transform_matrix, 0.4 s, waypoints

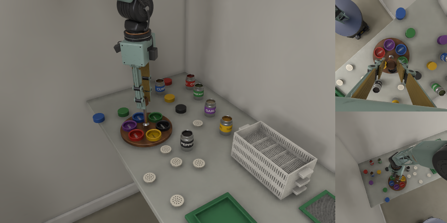R 754 226 153, 0 0 -100, 74 67 0, 45. Camera 406 -578 694, 40 72 -57, 86 -50 -3
matrix: -0.675 0.738 0.001 0.754 0.738 0.675 -0.001 0.226 -0.001 -0.001 -1.000 0.153; gripper: 0.045

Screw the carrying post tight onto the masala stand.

matrix: -0.990 0.140 0.001 0.754 0.140 0.990 0.000 0.226 -0.002 0.000 -1.000 0.154
